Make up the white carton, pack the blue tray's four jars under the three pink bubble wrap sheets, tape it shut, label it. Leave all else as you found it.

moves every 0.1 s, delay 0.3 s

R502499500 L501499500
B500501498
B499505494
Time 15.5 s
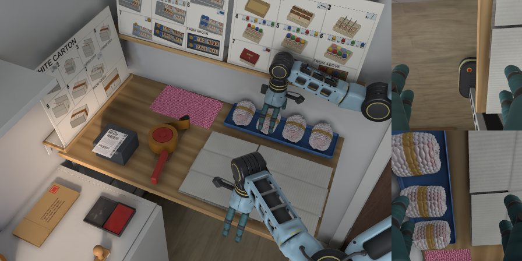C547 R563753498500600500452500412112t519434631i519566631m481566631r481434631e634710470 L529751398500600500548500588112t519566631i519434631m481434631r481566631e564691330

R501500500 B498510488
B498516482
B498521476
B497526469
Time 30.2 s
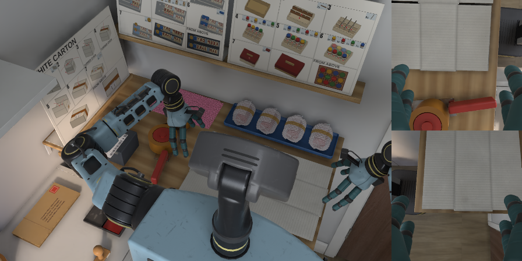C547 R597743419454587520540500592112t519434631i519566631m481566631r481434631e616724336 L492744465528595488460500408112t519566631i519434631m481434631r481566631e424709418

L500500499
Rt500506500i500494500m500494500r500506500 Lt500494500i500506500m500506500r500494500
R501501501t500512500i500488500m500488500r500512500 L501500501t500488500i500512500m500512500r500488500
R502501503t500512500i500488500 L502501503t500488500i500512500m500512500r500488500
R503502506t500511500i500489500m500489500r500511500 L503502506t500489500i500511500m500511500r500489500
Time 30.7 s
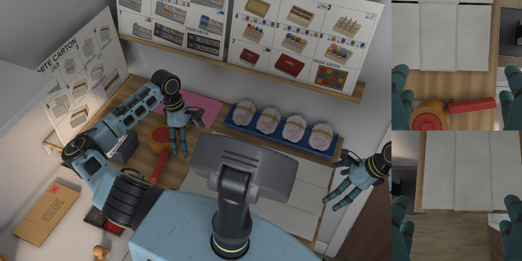C547 R597743418454587520540500592112t519434631i519566631m481566631r481434631e616724336 L492744465529595488460500408112t519566631i519434631m481434631r481566631e424709418

R504503509t500511500i500489500m500489500r500511500 L504503509t500489500i500511500m500511500r500489500
R505504512500501500500t500510500i500490500m500489500r500511500 L506504511t500493500i500507500m500507500r500494500
R506505513t500508500i500487500m500487500r500513500 L506504513500500501500t500491500i500514500m500514500r500486500
R507505513t500503500i500498500m500498500r500502500 L506504513t500497500i500503500m500503500r500497500
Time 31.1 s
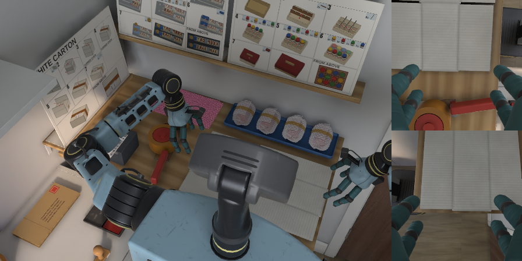C547 R598744420454587520540500592087t519449631i519552631m481552631r481448631e616724337 L492745467528595488460500408087t519551631i519448631m481448631r481552631e425710419

R507504513t500509499i500487499m500487499r500513499 L506504513t500499500i500501500m500501500
R506504513t500499500i500501500m500501500r500499500 L507504512i500499500m500499500r500501500
R505504512 L506504512
R505503509i500505500 L505503509
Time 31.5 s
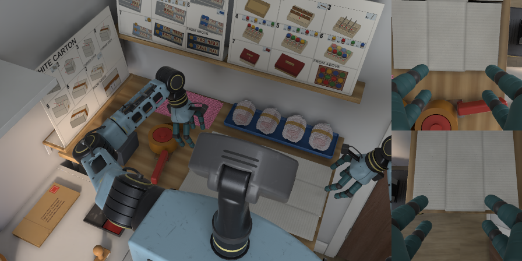C547 R600746425454587520541501591068t519458631i519542632m481542632r481458632e615722341 L494746472528595487460499409069t519543631i519457632m481457632r481543632e430711421

R503502506 L503502507
R502501503
hold
hold
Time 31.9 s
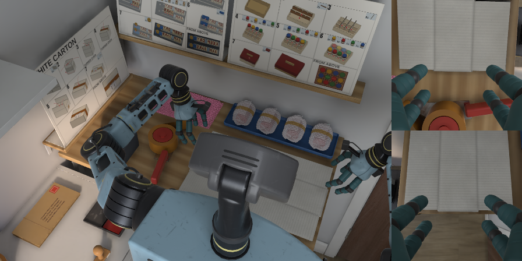C547 R602747429454587520540501591069t519457631i519542631m481542632r481458632e613720345 L496748476528595487460499409071t519544631i519456632m481456632r481544632e434712424

R500499498
hold
R500501498 L500501499
R500508499 L500508499
R500519498 L500519499
R500536498 L500535500500501499500
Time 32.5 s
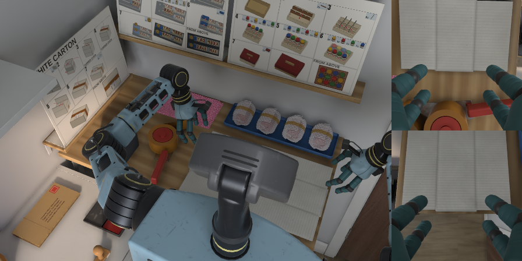C547 R602747430454587520541500591069t519457631i519543631m481542632r481458632e613720346 L497748477528595487460500408071t519544631i519456632m481456632r481544632e435712424

R500550498 L500550501
R500560498500501500500 L500560502t500499500
R500561498 L500563501
R500553498 L500554500
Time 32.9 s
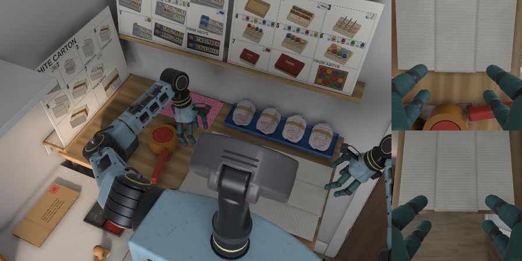C547 R602753430454587520541500591069t519457631i519543631m481542632r481458632e612721345 L497754477528595487459500409071t519544631i519456632m481456632r481544632e436714423

R500541498 L501542499
R500526498 L501528499
R499516498 L501518499
R499509498 L501510499
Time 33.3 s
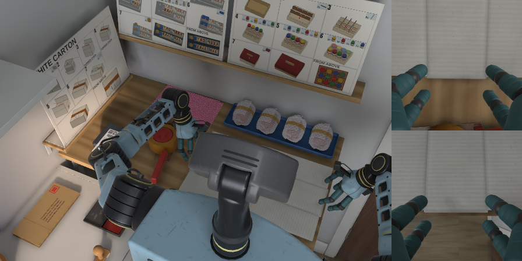C547 R602774430454586520541501591070t519457631i519543631m481543632r481457632e609726344 L497775478529595486459499409070t519543631i519457632m481457632r481544632e439720421

R499506499 L500506498
R500503499
Lr500499500
Lm500501500
